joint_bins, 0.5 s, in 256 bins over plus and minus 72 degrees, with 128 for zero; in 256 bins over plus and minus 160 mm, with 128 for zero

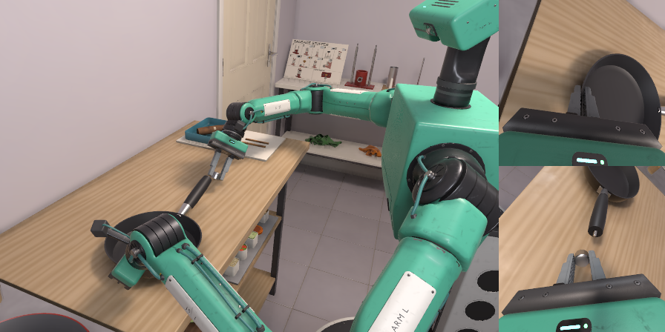R joints 76 46 -79 104 -85 53 -68, 612 -86 58, 17 65 -74, 81 33 48, 26. L joints 35 47 -24 102 60 -71 -156, 683 329 30, 58 -34 -74, -16 -94 30, 6. Torso joints 568. Base. Camera 313 868 588, 18 -88 -45, -97 -23 5

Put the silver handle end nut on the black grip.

106 131 147 126 156 109 86 0 128 128 128 128 128 128 128 0 128 128 128 128
